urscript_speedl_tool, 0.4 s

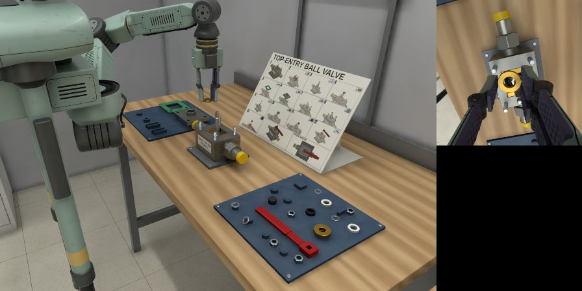R -34 352 1031, -1 100 1, 95 0 31, 28. Base. Camera 534, 0 46 89, 100 0 0

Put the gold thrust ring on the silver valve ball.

speedl(in_tool([-0.095, 0.033, 0.022, 0.00, 0.00, 0.00]), a=5)
rq_move(198)
set_base([0.000, 0.000, 0.000])
